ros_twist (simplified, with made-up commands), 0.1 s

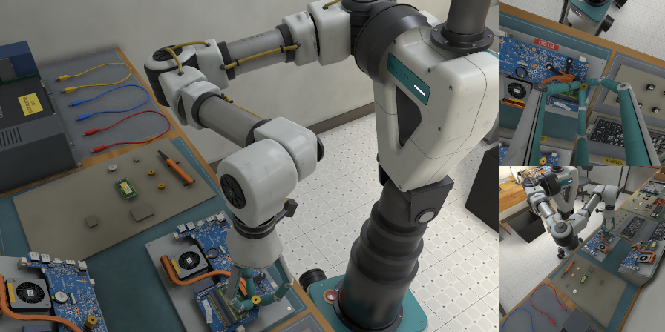R 384 134 44, 0 0 -100, -3 100 0, 9, tips 0 -8 199, 14 7 200, -8 5 199. Base. Camera 492 487 694, -20 -71 -68, -96 28 0

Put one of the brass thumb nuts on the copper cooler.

twist: {linear: {x: -0.006, y: -0.008, z: 0.000}, angular: {x: 0.00, y: 0.00, z: -2.24}}
gripper: {position: 0.000}
thumb: {thumb_x: 0.000, thumb_y: 0.000, thumb_z: 0.000}
index: {index_x: 0.000, index_y: 0.000, index_z: 0.000}
middle: {middle_x: 0.000, middle_y: 0.000, middle_z: 0.000}
cmd_vel: {linear: {x: 0.000, y: 0.000}, angular: {z: 0.00}}
